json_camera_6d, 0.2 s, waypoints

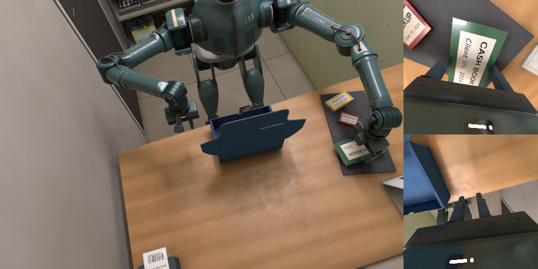R -56 -29 1002, 13 47 87, -97 25 1, 26. L 574 49 964, 14 46 88, 28 83 -48, 90. Base. Camera 971, -13 -48 -87
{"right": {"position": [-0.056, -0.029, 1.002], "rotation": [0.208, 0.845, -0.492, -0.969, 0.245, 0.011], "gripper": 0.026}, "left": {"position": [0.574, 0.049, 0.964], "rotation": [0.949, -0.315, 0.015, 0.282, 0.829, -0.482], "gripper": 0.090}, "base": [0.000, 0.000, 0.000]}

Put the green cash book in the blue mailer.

{"right": {"position": [-0.056, -0.028, 1.001], "rotation": [0.208, 0.845, -0.492, -0.969, 0.245, 0.011], "gripper": 0.026}, "left": {"position": [0.572, 0.042, 0.950], "rotation": [0.950, -0.311, 0.020, 0.281, 0.828, -0.486], "gripper": 0.084}, "base": [0.000, 0.000, 0.001]}
